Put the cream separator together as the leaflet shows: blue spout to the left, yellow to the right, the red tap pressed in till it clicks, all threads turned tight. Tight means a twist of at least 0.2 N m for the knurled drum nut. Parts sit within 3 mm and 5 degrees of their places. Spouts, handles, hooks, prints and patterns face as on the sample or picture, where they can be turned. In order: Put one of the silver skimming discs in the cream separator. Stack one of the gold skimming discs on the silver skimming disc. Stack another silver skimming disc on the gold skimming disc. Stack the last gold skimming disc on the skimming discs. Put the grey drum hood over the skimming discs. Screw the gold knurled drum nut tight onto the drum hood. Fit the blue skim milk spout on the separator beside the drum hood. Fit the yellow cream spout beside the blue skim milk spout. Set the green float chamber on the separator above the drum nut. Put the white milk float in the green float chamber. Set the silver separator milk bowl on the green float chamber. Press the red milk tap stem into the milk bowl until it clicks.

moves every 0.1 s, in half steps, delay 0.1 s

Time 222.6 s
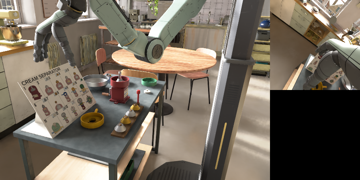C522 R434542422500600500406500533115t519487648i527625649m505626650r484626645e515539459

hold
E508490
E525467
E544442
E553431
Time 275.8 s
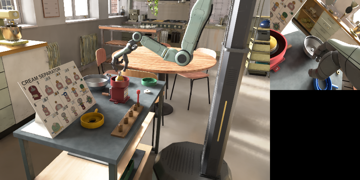C522 R475608617501600499401501510037t520529648i530584650m508585649r486549578e579574580

R452524590503508501500
R445524587503508501500i500501500
R439524582503508501500
R436524581501508502500
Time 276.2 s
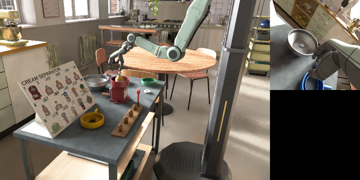C522 R464614640501600500401501517038t520528648i530585650m508585650r486549580e563567594

R438522574501508502500
R441522566503506501500
R450520555503506501500
R460518542
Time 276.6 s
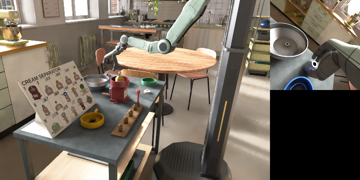C522 R452619654501600499402501521038t520528648i530585650m508585650r486549580e552559603

R474514527503504501500
R487506511
hold
R499500496
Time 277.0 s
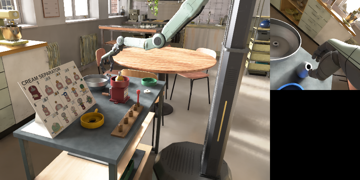C522 R446622661501600500403501524038t520528648i530585650m508585650r486549580e545553608

hold
R499506498
R500516496
R500526494
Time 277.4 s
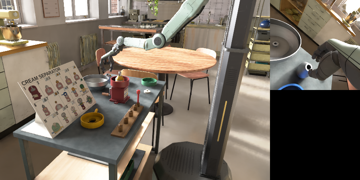C522 R446623661500600500403500524038t520528648i530585650m508585650r486549580e545553608

R500530496
R499528498
R499524498
R500518500
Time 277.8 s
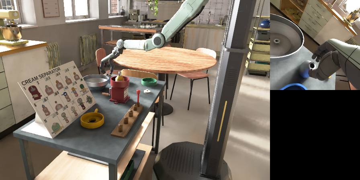C522 R446629660500600500403500524038t520528648i530585650m508585650r486549580e544552609

R500514500
R500508500t500502500i500498500m500497500
Rt500504500i500496500m500495500
Ri500496500m500495500
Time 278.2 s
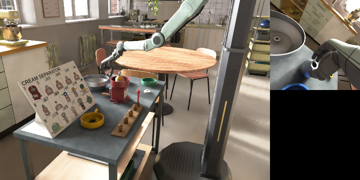C522 R446632660500600500403500524037t520528648i530585650m508584650r486549580e544551609

Rt500503500i500496500m500495500
Rt500503500i500496500m500495500
Rt500503500i500496500m500495500
Rt500499500i500496500m500500499
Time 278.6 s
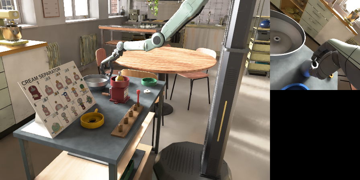C522 R446632660500600500403500524027t520532649i530578650m508578650r486549580e544551609

Ri500496500m500500499
Ri500496500
Rt500503500i500500499
Rt500508498i500499499m500497499r500500498
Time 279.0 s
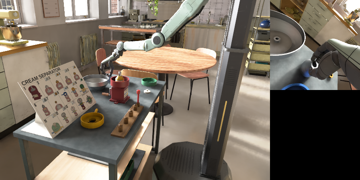C522 R446632660500600500403500524027t520530649i531575650m508578650r486549580e544551609

Rr500500496
Rt500506499i499497500
R500488500t501508499i499496499m500496499r500500496
R501460497m500495499r500500497
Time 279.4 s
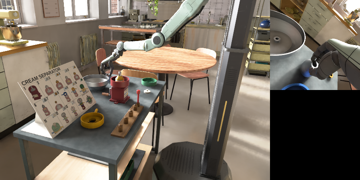C522 R446632660500600500403500524024t520533648i530575650m508577649r486549576e544552609

R503434490t501510498i500495498m500494498r500500497
R508422480t501511498i499494499r500501497
R509416473t501512497m499493498r500501497
R515418460t501513496i499494498m499493497r500501497
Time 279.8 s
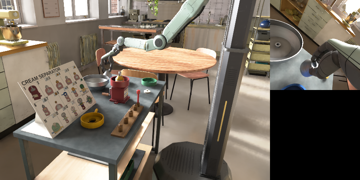C522 R447617657500600500403500524023t520534649i531575650m508577650r486550572e549557604

R519420446t501513497r500501497
R524426432m500493497r500501497
R527430422r500501498
R530438414
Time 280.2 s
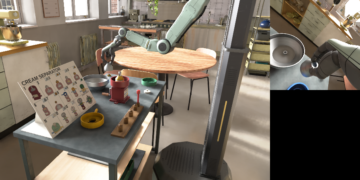C522 R452600644500600501403500524023t519534648i531574649m508577650r486551568e555563596

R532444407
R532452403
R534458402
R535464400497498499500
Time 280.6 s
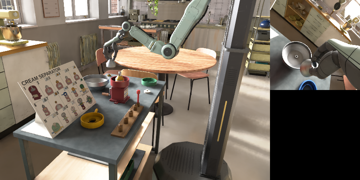C522 R459589624500600501403499524023t519534649i531574649m508577650r486551568e561568587

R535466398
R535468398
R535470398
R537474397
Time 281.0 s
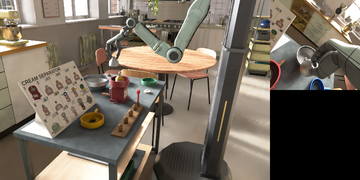C522 R467581602499600501403499524023t519534649i531574649m508577650r486551568e568571578

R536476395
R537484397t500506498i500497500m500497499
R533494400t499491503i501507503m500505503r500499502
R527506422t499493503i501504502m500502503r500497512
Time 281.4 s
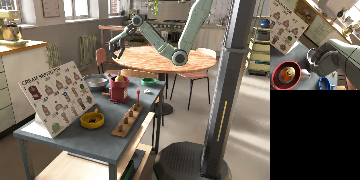C522 R475577580499600501403499524004t520546646i530568648m508570647r486551568e574573571

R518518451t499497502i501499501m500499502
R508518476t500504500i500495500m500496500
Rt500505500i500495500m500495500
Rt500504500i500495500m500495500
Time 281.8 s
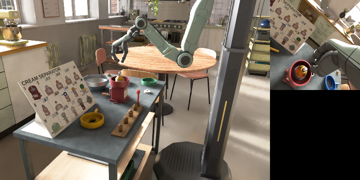C522 R478579570500600500403500524008t520542648i531569650m508570650r486548579e577574570

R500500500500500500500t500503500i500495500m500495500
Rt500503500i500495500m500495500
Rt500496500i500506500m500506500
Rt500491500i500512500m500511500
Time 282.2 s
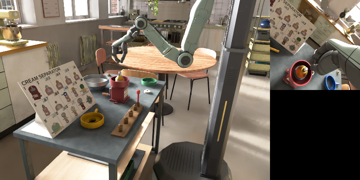C522 R478579570500600500403500524000t520546648i531564650m508564650r486548579e577574570

Rt500488500i500515500m500514500
Rt500488500i500512500m500512500
Rt500490500i500509500m500510500
hold
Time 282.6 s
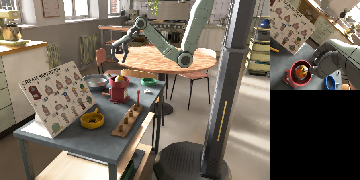C522 R478579570500600500403500524026t520534648i531579650m508579650r486548579e577574570

Ri500503500
hold
R497504510
R491512527500498500500
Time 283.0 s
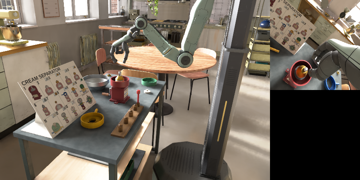C522 R478580570500600500403500524037t520528648i531585650m508585650r486548579e577574570

R485530546500494500500
R482552560500492500500
R480568567500492500500
R479574565500492500500
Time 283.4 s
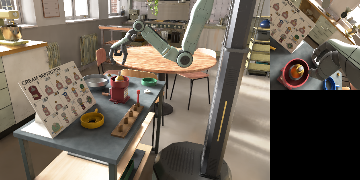C522 R474588581500600500402500519038t520528648i531585650m508585650r486548579e579574573

R480580561501490502500
R482586556501490502500
R486588548501492502500
R488588536501492502500
